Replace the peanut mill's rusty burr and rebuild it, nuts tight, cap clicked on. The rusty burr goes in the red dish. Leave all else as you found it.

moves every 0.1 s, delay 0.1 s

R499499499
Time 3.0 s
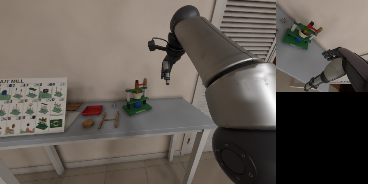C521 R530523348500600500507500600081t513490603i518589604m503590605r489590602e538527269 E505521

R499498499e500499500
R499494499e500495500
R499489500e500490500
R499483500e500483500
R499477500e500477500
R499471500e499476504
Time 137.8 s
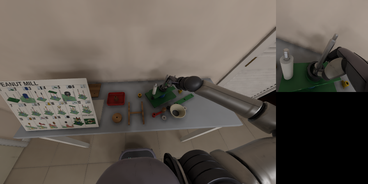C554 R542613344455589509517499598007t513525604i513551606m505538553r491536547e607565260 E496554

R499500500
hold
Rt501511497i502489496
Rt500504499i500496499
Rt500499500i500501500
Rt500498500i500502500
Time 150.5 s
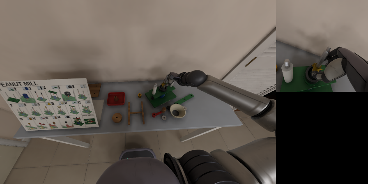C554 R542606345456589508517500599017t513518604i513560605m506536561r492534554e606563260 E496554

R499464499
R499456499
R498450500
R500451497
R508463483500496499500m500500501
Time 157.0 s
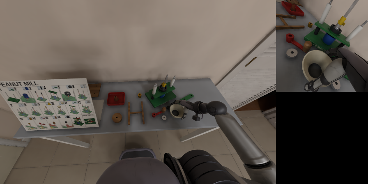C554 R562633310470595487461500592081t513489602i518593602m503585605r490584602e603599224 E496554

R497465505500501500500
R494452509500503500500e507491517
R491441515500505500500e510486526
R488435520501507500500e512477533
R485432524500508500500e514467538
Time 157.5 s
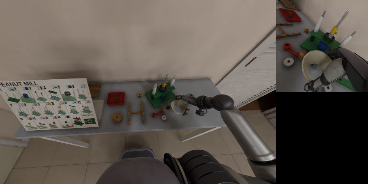C554 R560620313470595488463500593081t513489602i518593602m503584605r490584602e605596228 E496554

R483432526500509500500
R481432528500509500500t498504501i500494502
R480434531501509500500
R478436534501509500500
R476441539501509500500
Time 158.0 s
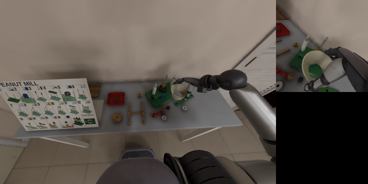C554 R554594323469595491474501597081t513489602i518592602m503584605r490584602e610580244 E496554

R472447544500509500500
R471460545500507500500
R473479543501505500500
R478495533501503500500
R487504520
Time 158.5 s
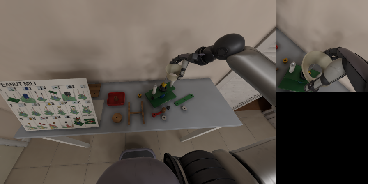C554 R545575339468595494485501599081t512488602i518592602m503584605r490584602e605555260 E496554

R494505509
hold
hold
R498500499
hold
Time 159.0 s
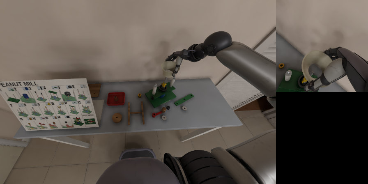C554 R542577344468595495486500599081t512488602i518592602m503584605r490584602e602551264 E496554

hold
hold
R500517499500500501500
R500534499499500502500
R500551499498500503500
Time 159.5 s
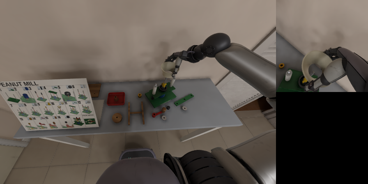C554 R541578344468595496486500599081t512488602i518592602m503584605r490584602e603552264 E496554

R499555499498500503500
R499548499
R499538499
R499529499
R499524499
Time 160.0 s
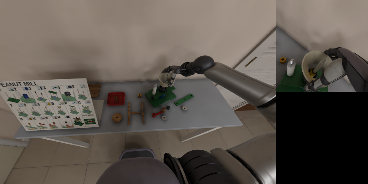C554 R541598344465593494486501599081t512488602i518592602m503584605r490584602e605558263 E496554

R499522499
R499520500
R499514500t500504501i498495501m501493501
hold
hold
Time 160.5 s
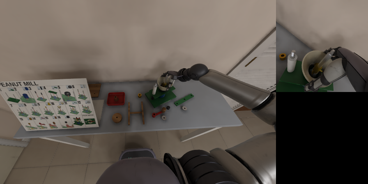C554 R541606344465593494486501599081t512488602i518592602m503584605r490584602e605560263 E496554

hold
R499499499
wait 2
R499499500500500497500e500501501
R499500500500500495500
R499503500
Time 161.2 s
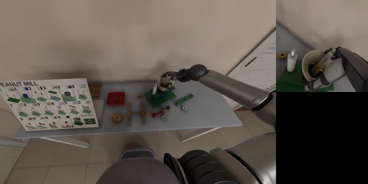C554 R541606344466594494486501599081t513488602i517591602m503584606r490584602e605560263 E496554

R499505499
R499506499
R499507499t499505501i500496502
R499506499
hold
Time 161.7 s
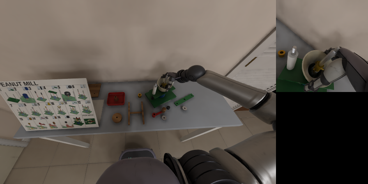C554 R542609344469595494486502599081t513488602i517592602m503584606r490584602e604560264 E496554

hold
hold
Ri500494502
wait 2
Rt499502500i499497501m500496500
Rt499500500i499500500m499500500
Rt500498499i500502499m500502500r500502500
Rt500497499i500503498m500503500r500503500
Rt500497498i500504497m500504500r500505500
Rt499495497i500507495m500511495r500511496
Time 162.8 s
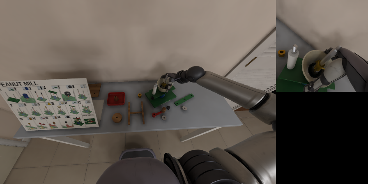C554 R542609344469595494486502599081t513486601i518594601m504586606r490585602e605560264 E496554

Rt499495497i500505497m500512494r500513494
Rt500496498i500502499
hold
Rr500502499
R499493500
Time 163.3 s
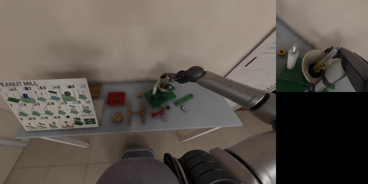C554 R542609344469595494486502599081t512480598i518600598m503599600r489599597e604560264 E496554

R499480500
R499465500
R499452500
R498445499
R498442499
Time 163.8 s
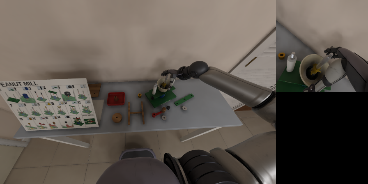C554 R542601344469595494486502599081t513480598i518599598m503600600r489600596e604558264 E496554

R507452505500499499500
R523471514500497497500
R539496518501494495500
R548518515502491492500
R549535507502489491500
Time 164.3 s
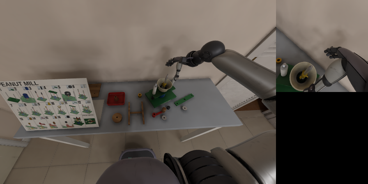C554 R547585347471595493484502599081t513480598i518599598m503600600r489600596e603554264 E496554

R546544498503488490500
R542549491503488490500
R540552486504488490500
R537554483504488490500
R535555481504488490500
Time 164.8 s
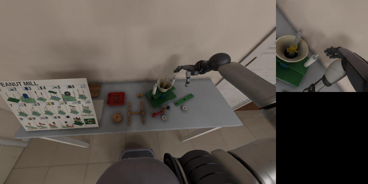C554 R566602348484599493469501595081t513480598i518599598m503600600r489600596e607563259 E496554

R533555479504488490500
R530555478505488490500
R527551478504489492500
R522542481503493494500
R515530486502496497500
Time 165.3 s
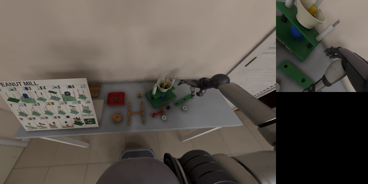C554 R578621341496600498455501589081t513480598i518599598m503600600r489600596e609575249 E496554

R508517492
hold
hold
hold
hold
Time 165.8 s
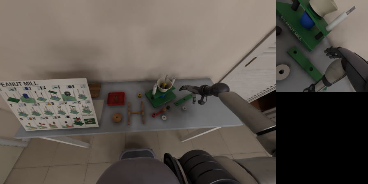C554 R583631337500600500451500587081t513480598i518599598m503600600r489600596e610579245 E496554

hold
Rt500501500i500498501r500499500
Rt500504503i501495504m501497502r500481504
Rt500507504i501492505m501494504r500448493
Rt502508505i502492505m502491505r502438470
Rt500507503i501494503r502457459
Rr502483466
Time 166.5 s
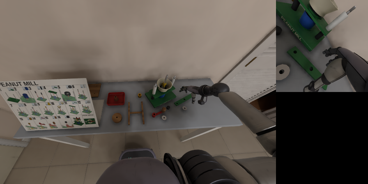C554 R584631337500600500451500587081t513485601i519593603m505594603r489551591e610579245 E496554

Rm500498501
Rr501499494
hold
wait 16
Rt500502501i500498501m500499500
R499500500t500514501i500487501m500491500
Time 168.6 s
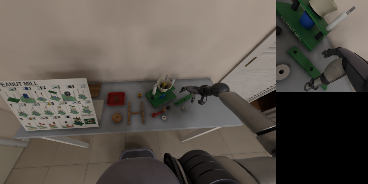C554 R583631337500600500451500587081t513490603i520590604m505590605r492534556e610579245 E496554

R499501500t500516501i500485501m500488500
R499503500i500488500m500488500
R499505500t500511500i500489500m500488500
R499506500i500495500m500488500
R500506500t500507500i500495500m500493500
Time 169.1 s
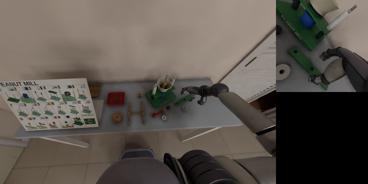C554 R583632337500600500451500587052t513508605i520571605m505573605r492534556e610578245 E496554

R500506500i500496500m500495500
R499507499i500498500m500499500
R499508499t500507499i500497500m500497499r500500498
R499508499t500501500i500499500m500499500r500500499
R499507500t500505500i500496500m500496500
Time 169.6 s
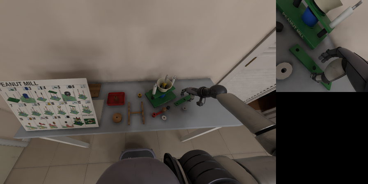C554 R584635337500600500451500587039t513515604i520567605m505566605r492534555e610578246 E496554

R499507500t500497500i500499500m500499500
R499507500
R499507500m500501500
R500507500
R500506500
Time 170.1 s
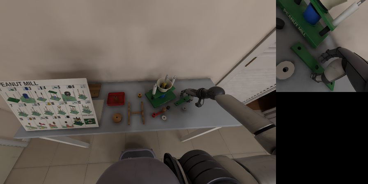C554 R584638337500600500451500587039t513513604i520565605m505565605r492534555e610578247 E496554

R499504500
R499502500
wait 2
Ri500501500
hold
Rt500505500i500495500m500495500
hold
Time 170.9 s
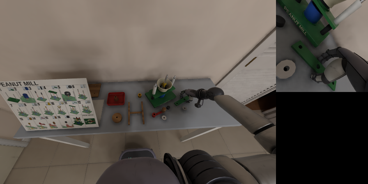C554 R584640337500600500451500587040t513513604i520565605m505565605r492534555e610577247 E496554

hold
Rt500504500i500495500m500495500
Ri500495500m500495500
Rt500503500i500495500m500495500
Rt500503500i500494500m501500500
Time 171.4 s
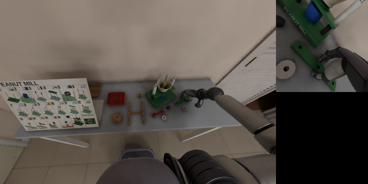C554 R584640337500600500451500587027t513519604i520559606m505558605r492534555e610577247 E496554

Rt500499500i500494500m500501500
Rt500503499i500498499m500498499
Rt501510498i499495498m499494498r500500499
Rt501517496i499493497m500491497r500500497
Rt501518496i499492498
R499496500
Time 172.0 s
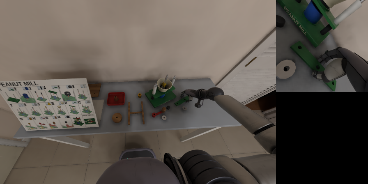C554 R584640337500600500451500587024t513520604i520556605m505556605r492534554e610577247 E496554

R499490500r500500498
R497478501i499492498r500500498
R494464501r500500498
R487450502
R480439504500501500500r500500498
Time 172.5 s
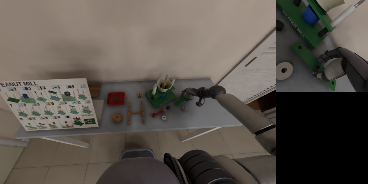C554 R583635337500600500451500587023t513520604i520556605m506556605r492534550e610578246 E496554

R474433505
R469431506
R465432506500501499500t502516496r499501499
R462433506
R458435507
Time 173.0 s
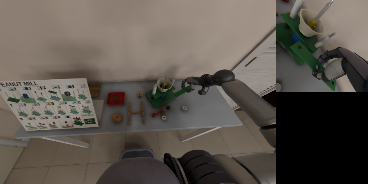C554 R574610339500600500452500588023t513520604i520556605m506556605r492534548e609574249 E496554

R455437508500501500500
R450442509m499492497r500501499
R444449510e483459532
R443463510500501500500
R446481509
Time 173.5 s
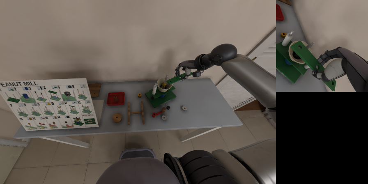C554 R557587342501600500453501588023t513520604i520556605m505556605r491536547e606558260 E496554

R458496507
R474504504
R488506501
hold
hold
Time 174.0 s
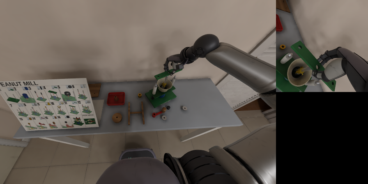C554 R542583345501600500453501589023t513520604i520556605m505556605r491536547e600550268 E496554

hold
hold
R498500500499499500500
R498501500
R498505500
R499510500
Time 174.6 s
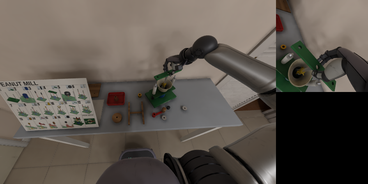C554 R541584345501600499453501588023t513520604i520556605m505556605r491536547e600550268 E496554

R499514500
R499517500
R499520499
R499521499
R499516499
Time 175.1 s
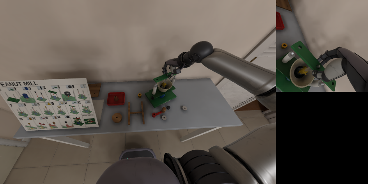C554 R541589345500600499453501588023t513520604i520556605m505556605r491536547e601552268 E496554

hold
hold
hold
hold
hold
R499500499
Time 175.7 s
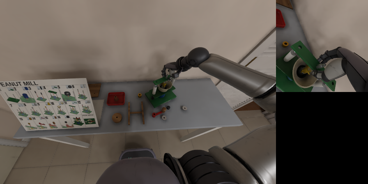C554 R541594345501600499453501588023t513520604i520556605m505556605r491536547e601553268 E496554

R499501499
R499503499
R499505499
R499506500
R499507500
R499507500
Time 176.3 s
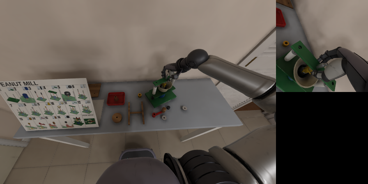C554 R541596345500600499453501588023t513520604i520556605m505556605r491536547e601553268 E496554

R499507499
R499507499
R499507499
R499505499
R499503499
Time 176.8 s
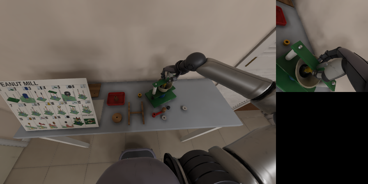C554 R541599345501600499453501588023t513520604i520556605m505556605r491536547e601554268 E496554

R498502499t501516495
R498502500
R499502501
hold
R500501500
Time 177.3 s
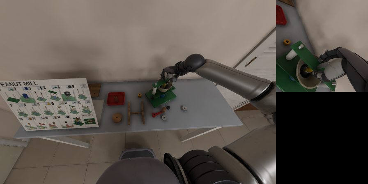C554 R541600345500600499453501588023t513520604i520556605m505556605r491536547e601554268 E496554

R500501499
R500502499
R499503499
hold
hold
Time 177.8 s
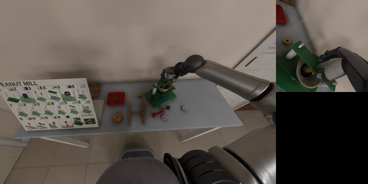C554 R542601345501600499453501588023t513521604i520556605m505556605r491536547e602555268 E496554

Rm500493498
Rt500508498i499496499m500496499
Rt500499500i500501500m500501500
Rt500498500i500502500m500502500
Rt500498500i500503500m500503500
Rt500497500i500504500m500504500
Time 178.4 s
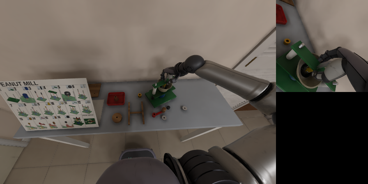C554 R542601345501600499453501588027t513518604i520558605m505558605r491536547e602555268 E496554

Rt500494500i500507500m500507500r500499502
Rt500495500r500499504
Ri500504500r500500505
Rr500499505
Rm500501500r500499504
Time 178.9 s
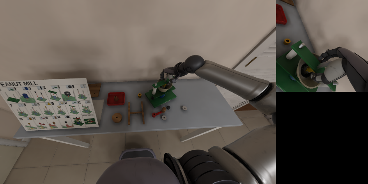C554 R541601345501600499453501588039t513513604i520565605m506565605r491535551e601555268 E496554

R499490500r500499503
R499476500
R499460500r500500501
R499448500
R498449488500495500500e500492495
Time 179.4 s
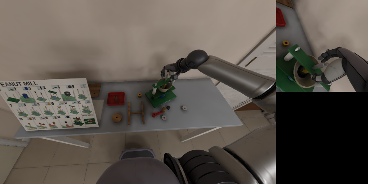C554 R542594345500600499453501588040t513513604i520565605m506566605r491534555e601553268 E496554

R498459470500489500500
R498481454500479500500
R499506446500471500500
R499529446500465500500
R498544450500462500500
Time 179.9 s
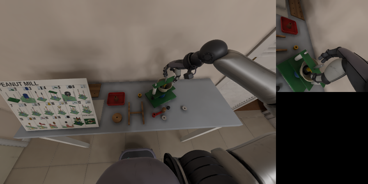C554 R541585332501600499435501576040t513513604i520565605m506566605r491534555e604555263 E496554

R498553455500461500500
R498556458500460500500
R498558461499460501500
R498560464499460501500
R499561466499460501500
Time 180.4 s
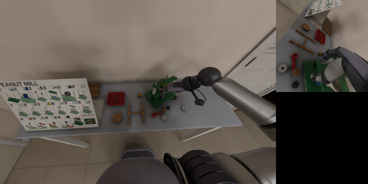C554 R541605315501600500405501532040t513513604i520565605m506566605r491534555e609569253 E496554

R499562468500461501500
R499556472500467500500
R499547477500478500500
R499532484500488500500
hold
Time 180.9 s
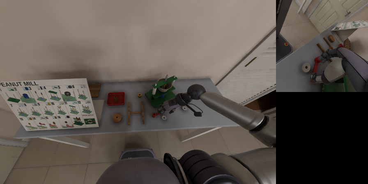C554 R541627304500600499401500489040t513513604i520565605m506566605r491534555e609572252 E496554

R499507495
hold
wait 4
R500500501
hold
hold
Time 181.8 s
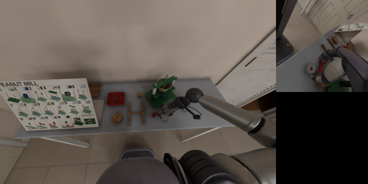C554 R541630302500600499401500486040t513513604i520565605m506566605r491534555e609573252 E496554

hold
R499510501501500500500
R499520501
R499526501
R499524500
